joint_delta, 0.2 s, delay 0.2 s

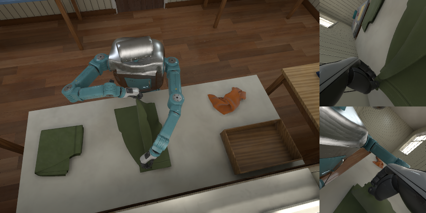R joints 113 29 -67 115 119 -66 -14, 381 18 178, -10 16 -98, -24 95 18, 0, tips 13 45 121, 17 58 125, 4 57 124. L joints 114 11 -85 33 99 -62 -57, 789 128 83, 33 22 -92, -35 93 9, 0, tips 17 -41 123, 21 -57 125, 4 -54 124. Torso joints 118. Base. Camera 958 165 1208, -45 1 -89, -4 100 3

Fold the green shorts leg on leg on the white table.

R480576521510542462440500t505519491i502480491m501492496 L498492500494498503501500t500490496i500509497m500501499 B500500500
